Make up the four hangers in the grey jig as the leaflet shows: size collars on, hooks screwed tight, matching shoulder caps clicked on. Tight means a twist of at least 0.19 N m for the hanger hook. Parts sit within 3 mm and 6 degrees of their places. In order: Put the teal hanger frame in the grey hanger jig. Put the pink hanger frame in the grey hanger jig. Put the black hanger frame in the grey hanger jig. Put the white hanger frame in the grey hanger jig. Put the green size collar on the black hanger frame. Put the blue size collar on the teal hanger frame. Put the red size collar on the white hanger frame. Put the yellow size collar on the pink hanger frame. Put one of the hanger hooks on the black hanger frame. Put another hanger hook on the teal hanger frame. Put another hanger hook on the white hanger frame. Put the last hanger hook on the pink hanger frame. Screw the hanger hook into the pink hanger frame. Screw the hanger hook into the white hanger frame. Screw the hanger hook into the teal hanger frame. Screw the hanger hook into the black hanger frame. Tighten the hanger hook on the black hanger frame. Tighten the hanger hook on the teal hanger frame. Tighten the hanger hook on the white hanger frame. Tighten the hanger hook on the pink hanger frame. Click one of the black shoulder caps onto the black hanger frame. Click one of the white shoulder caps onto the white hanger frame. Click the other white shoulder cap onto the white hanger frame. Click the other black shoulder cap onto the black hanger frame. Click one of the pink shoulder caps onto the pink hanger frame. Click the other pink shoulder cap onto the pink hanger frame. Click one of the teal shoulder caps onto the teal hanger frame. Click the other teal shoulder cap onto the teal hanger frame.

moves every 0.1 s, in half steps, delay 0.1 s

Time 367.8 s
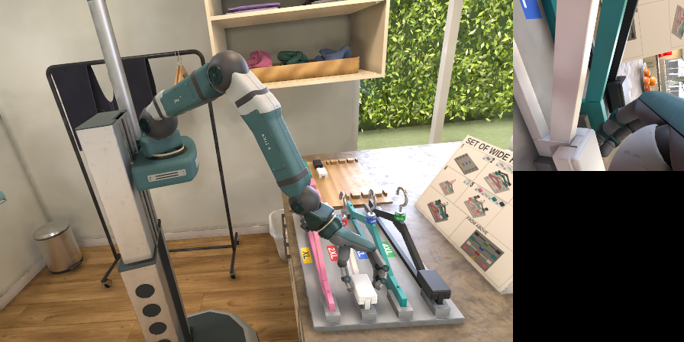C523 R549632374502581442600501505048t515513624i521577625m505577626e481512427

R499400488t500501500
R500380496
R500370504
R501370516503500499500
R503382542508502497500
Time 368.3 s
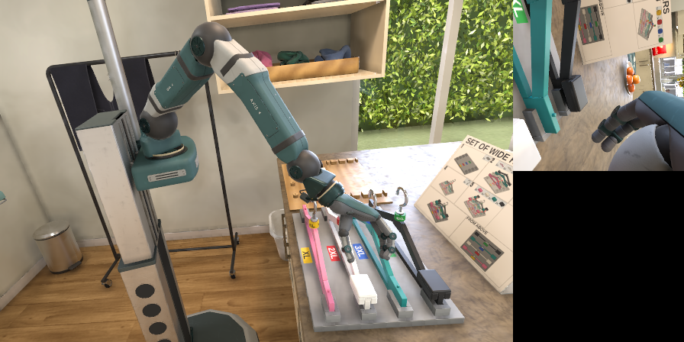C523 R549606373502581442600501504057t515511624i521582625m504583626e473494432

R505404573513502493500
R509436604516502490500i501500500
R510464623521500491500
R511486630523500491500
R513496631523498491500
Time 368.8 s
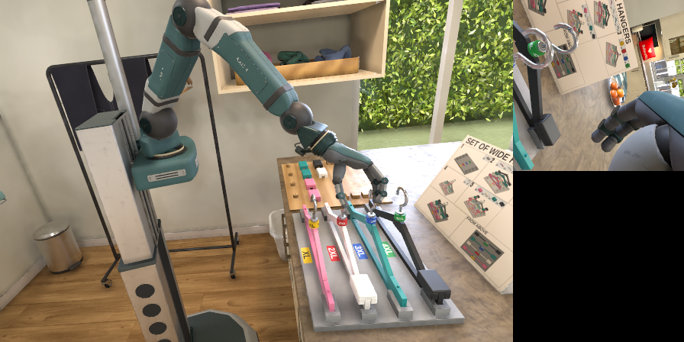C523 R551585393507587451600494503056t515511624i521582625m504583626e463478446

R514504634523498491500
R513508635523498494500
R513514635523498494500
R514518634523496494500
R514524634522496496500
